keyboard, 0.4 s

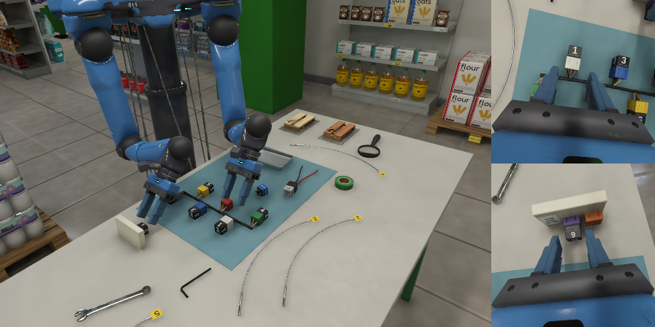R -317 651 781, -44 71 -55, -78 0 63, 42. L -62 610 805, -36 82 -45, -78 0 63, 48. Base. Camera 693, -2 52 85, 100 4 0

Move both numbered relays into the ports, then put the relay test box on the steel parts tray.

R> d67 r32 s9 i11 q4 l18 z3 L> r1
